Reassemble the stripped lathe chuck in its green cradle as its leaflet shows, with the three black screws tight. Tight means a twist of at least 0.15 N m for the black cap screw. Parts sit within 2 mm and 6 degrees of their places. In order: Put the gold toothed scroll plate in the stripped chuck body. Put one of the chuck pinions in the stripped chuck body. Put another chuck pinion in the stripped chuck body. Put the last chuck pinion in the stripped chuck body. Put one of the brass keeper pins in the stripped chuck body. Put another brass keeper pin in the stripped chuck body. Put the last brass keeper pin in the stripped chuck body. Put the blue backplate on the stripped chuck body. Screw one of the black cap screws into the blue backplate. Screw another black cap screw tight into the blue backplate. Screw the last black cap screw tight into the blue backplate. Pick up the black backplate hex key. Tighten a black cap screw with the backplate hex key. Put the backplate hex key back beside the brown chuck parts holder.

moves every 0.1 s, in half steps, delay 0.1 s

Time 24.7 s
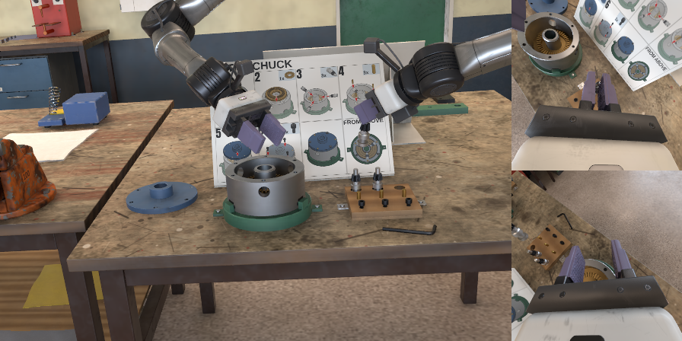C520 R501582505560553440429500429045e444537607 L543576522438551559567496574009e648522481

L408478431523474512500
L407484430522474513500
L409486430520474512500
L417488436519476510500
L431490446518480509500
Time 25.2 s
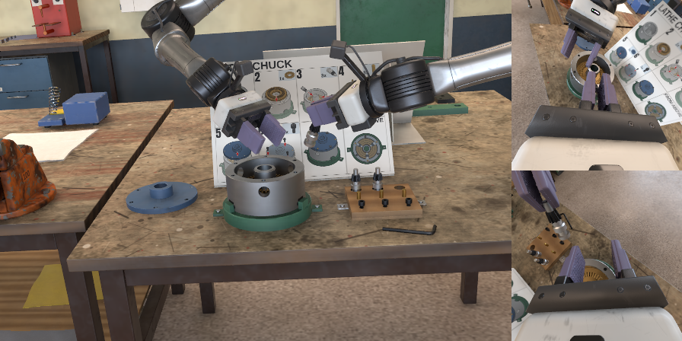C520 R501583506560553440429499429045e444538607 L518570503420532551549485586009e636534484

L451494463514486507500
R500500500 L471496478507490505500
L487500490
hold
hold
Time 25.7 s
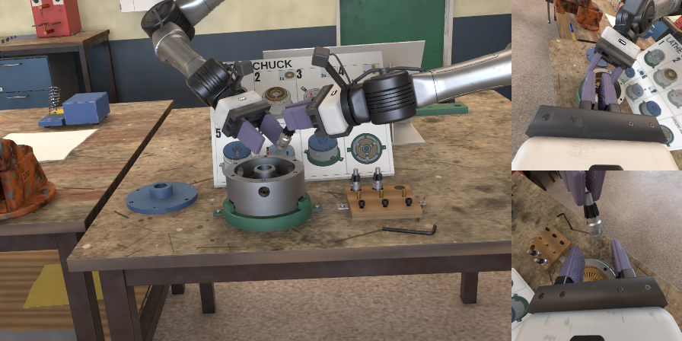C520 R501583506560553440429499429045e444538607 L508568496414524545541480589009e627539487

hold
hold
hold
R502500499
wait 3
R509508489
R517516480499500498460
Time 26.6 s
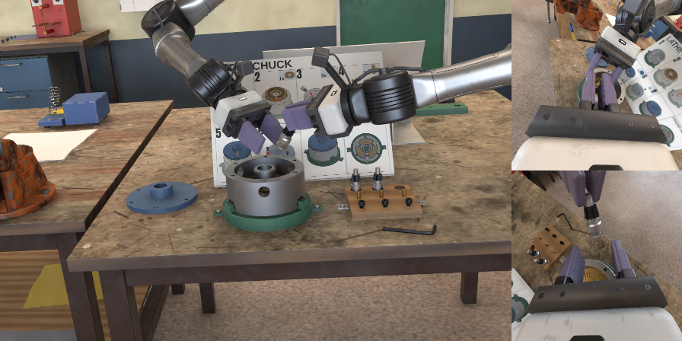C520 R501583505560553440429499429045e444538607 L508568496414524545541480589009e627539487

R522518476499498498460
R519516479500498500460
R510510487
hold
R500500500498500501464
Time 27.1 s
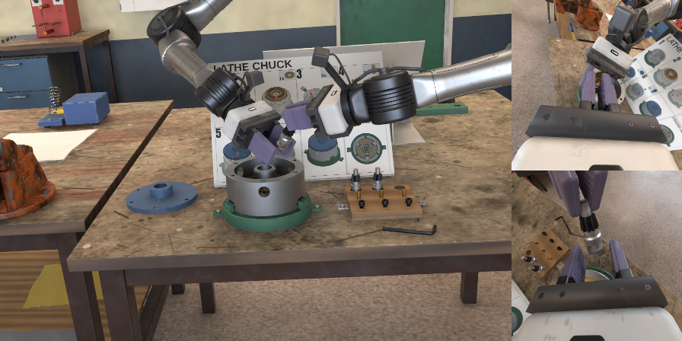C520 R505587500561553440430500428036e448541601 L508568496414524545541480589009e627539487

hold
R500500500
hold
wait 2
L500500500500500500510
L500500500500500500508e500494494
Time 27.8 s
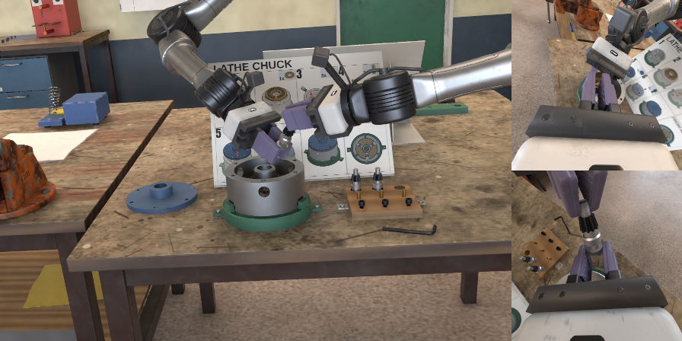C520 R505587500560553440430499429021e448541601 L508568496414524545541480589009e627539487

hold
hold
hold
hold
L509494495500500500519
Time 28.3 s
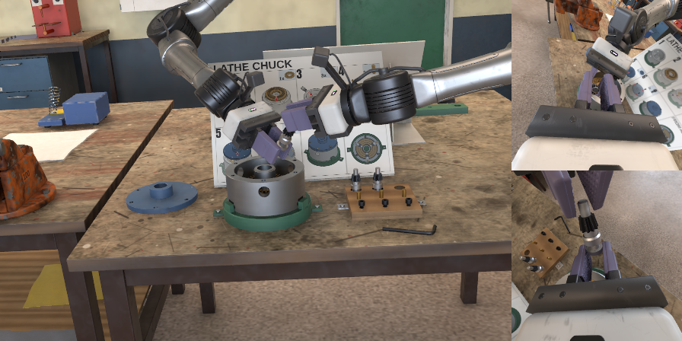C520 R505587500560553440430499428021e448542601 L508568496414524545541480589017e627539486

L522486489
R494500508503500503500 L541488499496506498500
R480504522508500509500 L559500524490514495500
R461506543515496518500 L567518551484520493500
R443508563522494526500 L569534573479526491500
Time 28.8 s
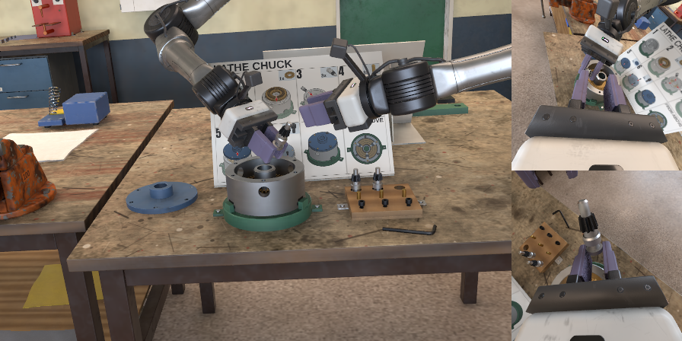C520 R502588504558558443430498428021e446540603 L519567498418529549546483587032e634535484

R428510579526492533500 L568542584478530490500
R420512588528490536500 L568546587477532488500
R417512591532492538500 L569546585477532488500e515474490
R417512591534492540500 L569544585477532488500e508472488
R415514592532490541500 L570548583477532488500e499478490
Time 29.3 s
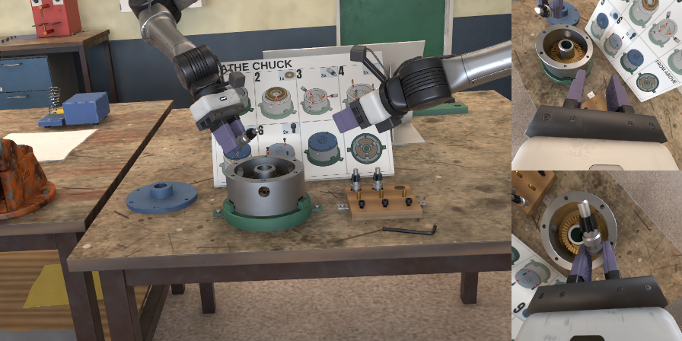C520 R482590527537586466437496423021e437526614 L538579521437548561568495573036e643530483

R415520592532490541500 L568552581477534488500
R428538579532492538500 L559560570477534488500
R450566555531492534500 L543570550478532490500
R478576526523492525500e512524464 L526568528485528492500
R503562503514494517500 L513556510491520492500
